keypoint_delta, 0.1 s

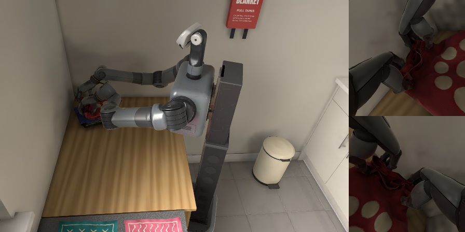R -478 1065 1349, -14 99 -8, -87 -17 -47, 25, tips 17 30 123, 26 71 124, 6 70 124, -14 68 121. L -430 1067 1247, -14 99 -7, 98 12 -16, 25, tips 17 -29 123, 26 -71 124, 6 -70 124, -14 -68 121. Base. Camera 1156, 5 65 76, 100 -8 0

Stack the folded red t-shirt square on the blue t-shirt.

R500499500482497490500498500t501507499i500496499m500499500r500499500 L500499500484498496498497494t501495499i500502499m500501500r500501500 B500500500
